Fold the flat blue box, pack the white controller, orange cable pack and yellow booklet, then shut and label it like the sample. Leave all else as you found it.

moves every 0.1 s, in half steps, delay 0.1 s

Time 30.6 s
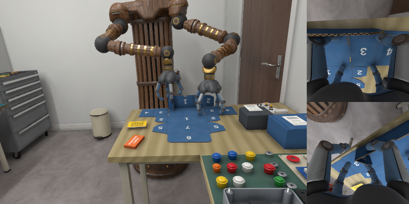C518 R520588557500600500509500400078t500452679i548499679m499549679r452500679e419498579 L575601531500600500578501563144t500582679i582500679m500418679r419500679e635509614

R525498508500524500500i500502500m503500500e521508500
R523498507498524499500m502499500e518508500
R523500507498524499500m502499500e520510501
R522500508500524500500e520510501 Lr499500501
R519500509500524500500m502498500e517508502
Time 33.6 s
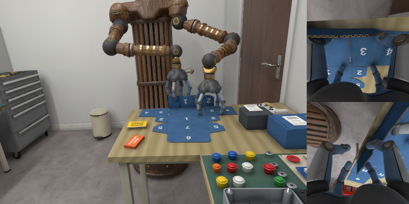C518 R533587562501600499460500409071t500458679i548497679m500548679r458500679e431503580 L575601531500600500578500563144t500582679i582500679m500418679r419500679e635509613

R475492489502476501500t500505500i493503500r506500500e487480494 Li501497500
R472486489502470501500i495502500m500501500 Lm501501500r497501500
R470480489502468501500t500503498i496502498m500496499r504500498
R468474491502468501500t500508496i487502494m500486496r512500494
R467470489500466500500t500514493i479502490m500477492r520500490 L498522506i501497501r497501501
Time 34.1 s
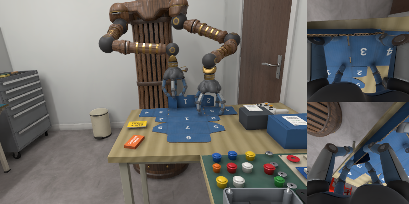C518 R526584559500600500486500401061t500467678i537498678m500547678r466500678e426498579 L575602531500600499578501562144t500582679i582500678m499418679r418500678e635510614

R466472484498470499500t500512495i483501493m500482494r516501493
R467478480500478494500i490500496m500489496r510501496 Li501497502m502501500
R462490456501492487500i494500499m500494499r505500499e448498508
R454500431501504477500t500486507i517500509m500508507r482500509e429514518
R450506417499508470500r480500509e421530527 Li502498502m499500500
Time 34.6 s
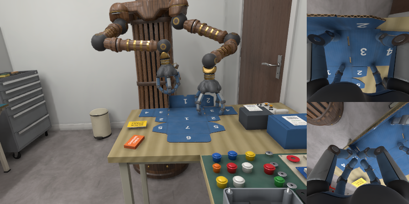C518 R517578550508600500504499400026t500479673i517500671m500525672r485500670e414494579 L575601531500600500578500562144t500582679i581499678m501419679r418500679e635510614

R447508411499510467500e424538532
R446508410499512467500e432540536
R447508411496510468500t500499500e444544536 Li503498501
R447508411496510468500e457546534
R449514416498510469500e472548532
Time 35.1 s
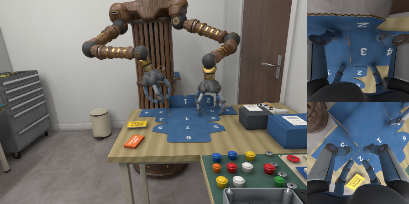C518 R504580526537593497495499400049t500465679i535500679m500535678r465500679e395504587 L575601531500600500578500562144t500582679i581500679m500419679r418500679e635509614

R458538429498510475500e492554527
R470560450499508480500e507552522 Lr498501501
R485564474e515542516
R495554493497502497500e516530509 Li504498501
R502532501e510516504
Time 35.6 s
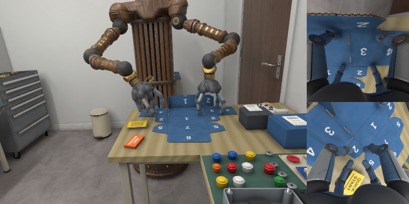C518 R497592511553585495489501401050t500465679i535500679m500535678r465500679e393516594 L575601531500600500578500562144t500582679i581500679m500419679r418500679e635509614

hold
R500500503500500500500
hold
R500502500
R503512500
R506522502
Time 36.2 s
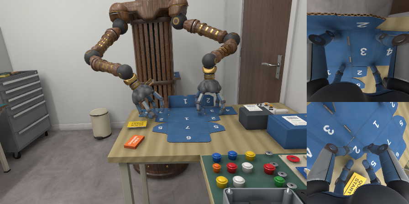C518 R496595511553585494489500401050t500465679i535500679m500535678r465500679e394518595 L575601531500600500578500562144t500582679i581500679m500419679r418500679e635509614

R511518502 Li504499501
R514508499
R514500499 Li505499501
R513496501
R513486501
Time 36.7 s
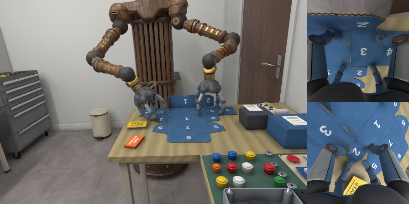C518 R499598511552585494489500401050t500465679i535500679m500535678r465500678e397520594 L575601531500600500578500562144t500582679i581500679m500419679r418500679e635509614

R511476502r502500500
R516462500r505500499e501482490 Lr498500501
R523452498r507499498e505476486
R538452499r510499498e516476482
R552460498500500497500r512500497
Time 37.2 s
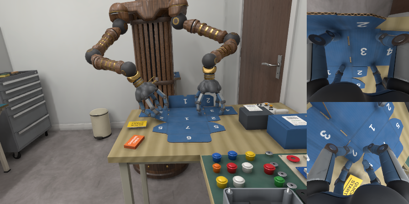C518 R502591510552585494489500401050t500465679i535500679m500535678r458500681e397516592 L575601531500600500578500562144t500582679i581500679m500419679r418501679e635509614

R558480498499500489500r514499496 Li506498500r499498501
R559502499499500480500r513498497
R555512498498500475500 Li507498500
R552508498497500470500r492497505 Lr499498501
R547512498495500469500r488497506
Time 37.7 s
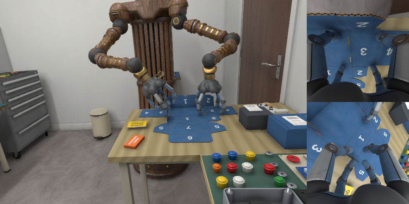C518 R515585509560580493489500401050t500465679i535500679m500535678r480501673e403517590 L576601531500600500578500563144t500582679i582499678m500419679r418501679e636509614

R542518497497500470500r488498505e526548522
R532528496495502472500r491499503e528548522 Li506500501r498498501
R525536498495502475500r492500502
R517536502498500485500
R510526501498500493500r496501501
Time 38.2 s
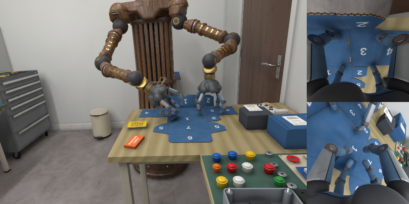C518 R527590508579561491489500401050t500465679i535500679m500535678r465498679e410530597 L576601531500600500578500563144t500582679i582499678m500419679r419501679e635509614

R500506500498502499500
R495488503500500503500 Li505500501r498497501
R485458502502500510500r496501501
R473434503501500517500r498501500e461450474
R455426509503500524500r500501500e450434472
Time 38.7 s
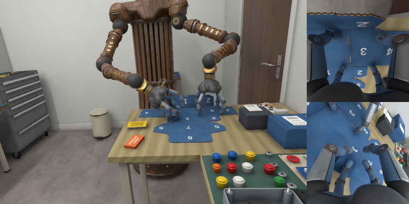C518 R526589508578562491489500401050t500465679i535500679m500535678r463499680e409530597 L576601531500600500578500563144t500582679i582500678m500419679r418501679e635509614

R440434520505500528500r503500499e446432477
R430460537504500522500r503500499e439456497
R426490555504498517500e430482519 Li506500502
R424506566502498513500e427496532
R423512570502498513500e428502540
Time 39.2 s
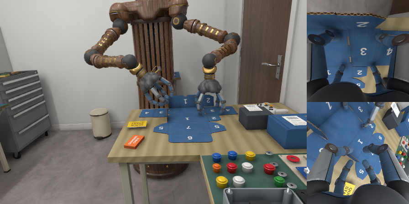C518 R510577515563577492488499401050t500465679i535500679m500535678r464500679e391517595 L576601531500600500578500563144t500582679i582500679m500419679r418501679e635510614

R423514570504498511500e432502541 Li506500501r498496501
R423514570504498511500e435502544
R423516570504498511500e437502548
R425524570503500508500e441506552 Li507500500
R432540566503500505500
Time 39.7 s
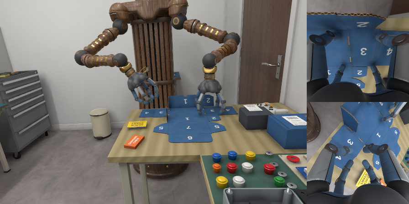C518 R488581534555583493488499401050t500465679i535500679m500535678r465500679e371518608 L576601531500600500578500563144t500582679i581500680m500419679r418500679e635509614

R442554558
R461556538
R481550518502498501500 Li507500500
R495532506e504506501
hold
